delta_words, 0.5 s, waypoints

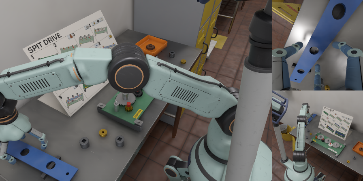R -357 607 392, 1 100 0, 42 0 91, 92, tips 0 -53 147, 47 27 147, -47 27 147. Base. Camera 1499, 1 67 75, 100 -1 0

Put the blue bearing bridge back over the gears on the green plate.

R down 10 tipaway 0 close 39t500517498i484490498m516490498 B500500500
